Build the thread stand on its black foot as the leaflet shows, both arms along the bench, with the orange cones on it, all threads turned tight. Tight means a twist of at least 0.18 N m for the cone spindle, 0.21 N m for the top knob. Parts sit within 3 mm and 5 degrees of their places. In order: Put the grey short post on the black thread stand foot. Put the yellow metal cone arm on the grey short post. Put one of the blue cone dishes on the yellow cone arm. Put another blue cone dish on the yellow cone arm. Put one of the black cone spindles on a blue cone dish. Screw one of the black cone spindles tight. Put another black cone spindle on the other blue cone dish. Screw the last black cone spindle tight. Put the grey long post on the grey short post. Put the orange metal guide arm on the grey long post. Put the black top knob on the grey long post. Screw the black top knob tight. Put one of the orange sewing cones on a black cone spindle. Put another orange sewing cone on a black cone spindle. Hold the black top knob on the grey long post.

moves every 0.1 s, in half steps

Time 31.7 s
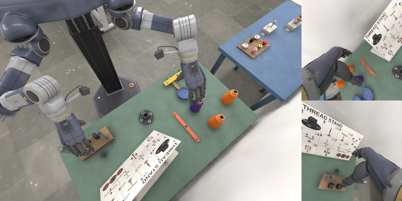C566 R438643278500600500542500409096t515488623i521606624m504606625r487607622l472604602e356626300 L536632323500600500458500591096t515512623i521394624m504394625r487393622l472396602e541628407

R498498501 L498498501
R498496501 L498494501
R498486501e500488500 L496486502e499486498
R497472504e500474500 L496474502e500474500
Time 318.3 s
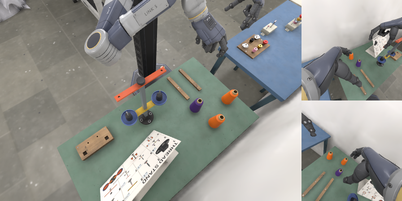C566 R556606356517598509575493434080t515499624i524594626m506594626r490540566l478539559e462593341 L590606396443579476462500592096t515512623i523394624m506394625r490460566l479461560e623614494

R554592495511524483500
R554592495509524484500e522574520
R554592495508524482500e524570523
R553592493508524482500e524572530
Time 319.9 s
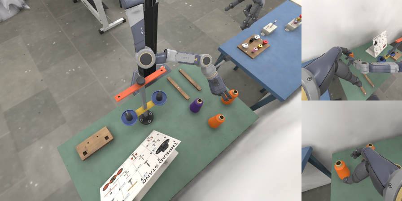C566 R609688350568573505509499400080t515499624i524594626m506594626r490540566l478539559e494639372 L590606396443579476462500592096t515512623i523394624m506394625r490460566l479461560e624614494

R512528498503510494500
R504512498
hold
hold
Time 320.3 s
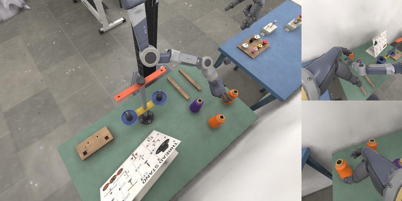C566 R611692350571571503504500400080t515499624i524594626m506594626r490540566l478539559e498639374 L590606396443579476462500592096t515512623i523394624m506394625r490460566l479461560e624614494

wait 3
R499498498
hold
R497498499
hold
hold
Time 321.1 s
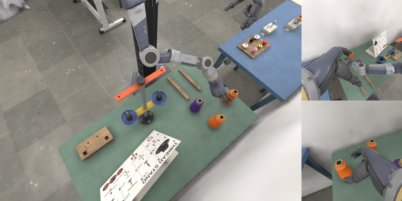C566 R611692350571571503504500400080t515499624i524594626m506594626r490540566l478539559e498639374 L590606396443579476462500592096t515512623i523394624m506394625r490460566l479461560e624614494

hold
R500502500
R504508500
R513514502
R520520503
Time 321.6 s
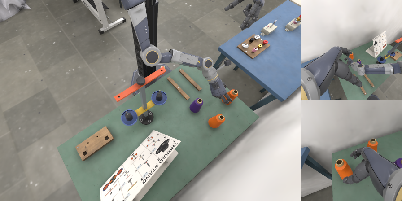C566 R613694350571571503504500400080t515499624i524594626m506594626r490540566l478539559e500638375 L590606396443579476462500592096t515512623i523394624m506394625r490460566l479461560e624614494

R524524503
R526526502
R524526503
R522520502t500504500i500497500m500496500
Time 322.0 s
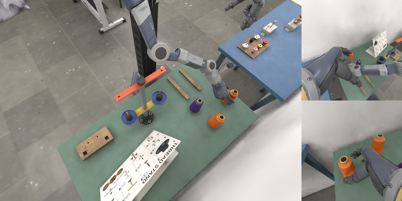C566 R619700350571571503504500400080t515499624i524594626m506594626r490540566l478539559e510636378 L590606396443579476462500592096t515512623i523394624m506394625r490460566l479461560e624614494

R514514501t500511500i500489500m500489500
R506506499t500511500m500488500
R500502500t500511500i500490500m500488500
Rt500510500i500489500m500488500
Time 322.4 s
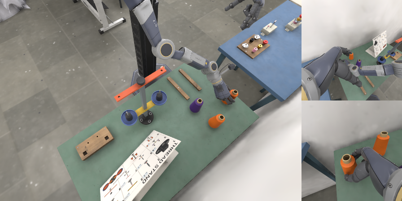C566 R622703350571571503504500400057t515511625i524583626m506582626r490540566l478539559e514634380 L590606396443579476462500592096t515512623i523394624m506394625r490460566l479461560e624614494

Rt500510500i500488500m500489500
Rt501504500i499498500m500497499
Rt502521496i499494498m500491496r500500498l501500498
Rt503536491i498487497m500485494r500500497
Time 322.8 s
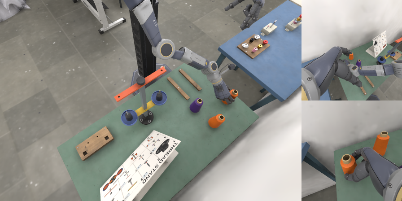C566 R622703350571571503504500400050t515513625i524578626m506578626r490540566l479539559e514634380 L590606396443579476462500592096t515512623i523394624m506394625r490460566l479461560e624614494

Rt503539489i498483496m500481494l501500497
Rt503540488i498479496m500477493r500500497
Ri498479495r500500497l500500498
Rm499477493r500500497l500500498
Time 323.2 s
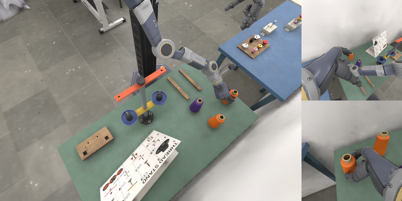C566 R622703350571571503504500400048t515515625i524577625m506577625r491540561l479540555e514634380 L590606396443579476462500592096t515512623i523394624m506394625r490460566l479461560e624614494

Rt503540487r500500497l500500498
hold
Ri498480496r500500497l500501498
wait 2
Rr499501499l500501498
Re500508512
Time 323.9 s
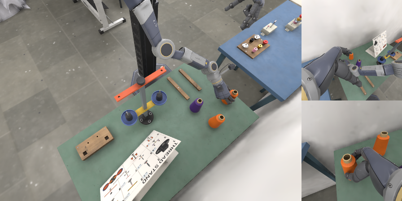C566 R622703350571571503504500400047t515515624i524577625m506578625r490540557l479541552e514634380 L590606396443579476462500592096t515512623i523394624m506394625r490460566l479461560e624614494

Re497512520
R496500502t502540487r500502499e499512519
Re498510517
R496488500
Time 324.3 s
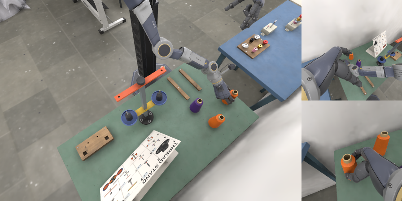C566 R622703350571571503504500400047t515515624i524577625m506578625r490541557l478541551e513637384 L590606396443579476462500592096t515512623i523394624m506394625r490460566l479461560e624614494

R496474500
R492458502
R484448504500498500500
R466444509500494500500
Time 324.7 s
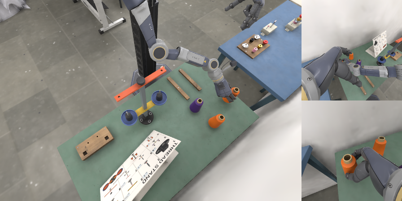C566 R621696350570571503504500400047t514515624i524577625m506578625r490542556l478541551e507639382 L590606396443578476462500592096t515512623i523394624m506394625r490460566l479461560e624614494

R450442514500492500500
R437436519500490500500
R427428522501488497500
R424422523501486497500
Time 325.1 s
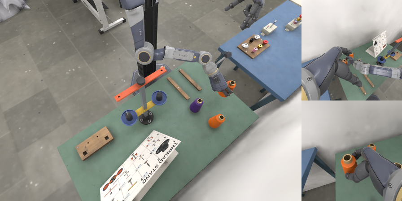C566 R607681355570571509512500401047t514515624i524577625m506578625r490542556l478541551e489647385 L590606396443578476462500592096t515512623i523394624m506394625r490460566l479461560e624614494

R425422525500486500500e430522534
R426422527500486500500t505540488r500501499e443520545
R425424525500486500500e453518560
R425424525500486500500
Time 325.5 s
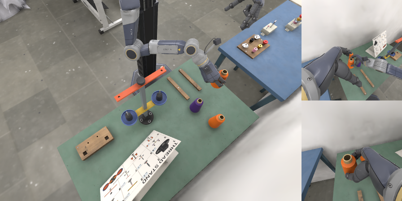C566 R590664360569571515522500402047t514515624i524577625m506578625r490543556l478541551e476652396 L590606396443578476462500592096t515512623i523394624m506394625r490460566l479461560e624614494

R425424525500486500500
R425424525500486500500
R424424523500486500500
R425424525500486500500
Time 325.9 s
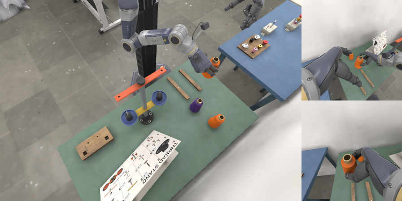C566 R576648365567571521530500405047t514515624i524577625m506577625r490543556l478541551e472654411 L590606396443579476462500592096t515512623i523394624m506394625r490460566l479461560e624614494

R425424525500486500500
R422424524502486499500
R422426524503486501500
R420434521501484502500
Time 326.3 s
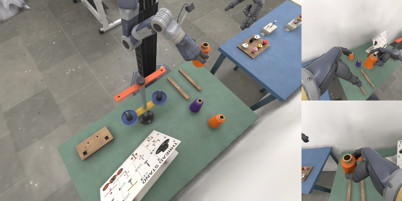C566 R557629371565571528541500409047t514515624i524577625m506577625r490543556l478541551e472654412 L590606396443579476462500592096t515512623i523394624m506394625r490460566l479461560e624614494

R416446514501482502500e488498454
R407464505503480501500e484496470
R399480499503476501500e484498484
R392490495500474500500e483498486
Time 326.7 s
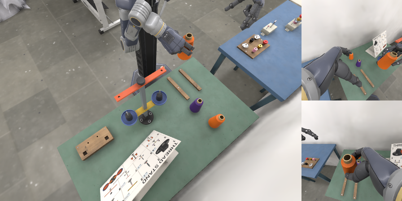C566 R537621373559571538554500416047t515515624i524577625m506577625r490543556l478541551e470653407 L590606396443579476462500592096t515512623i523394624m506394625r490460566l479461560e623614494

R391498493500472500500
R401500490503474501500
R416498492503478501500e453490473
R424498491500480500500e431484483
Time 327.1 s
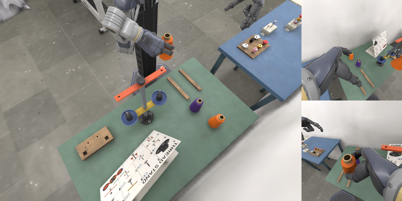C566 R515621372551571548568499427047t515515624i524577625m506577625r490543556l478541551e464652403 L590606396443579476462500592096t515512623i523394624m506394625r490460566l479461560e624614494

R423500492500480500500e414478493
R419500494503480501500e407472501
R432498496503486501500e425472505
R455498497502490499500e452480504
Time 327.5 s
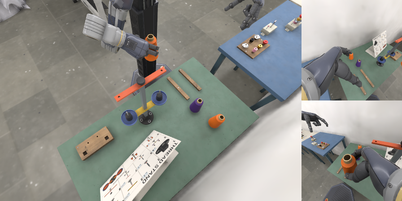C566 R499621371544571554577500437047t515515624i524577625m506577625r490543556l478541551e446647404 L590605396443579476462500592096t515512623i523394624m506394625r490460566l479461560e624614494

R479500500e475490500
Re490496499
R500498500
hold
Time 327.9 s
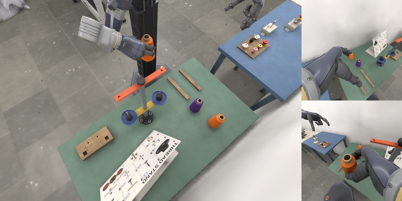C566 R496621371543571556579500439047t515515624i524577625m506577625r490543556l478541551e443645404 L590606396443579476462500592096t515512623i523394624m506394625r490460566l479461560e624614494

hold
B500496500
B500487500
B500476500
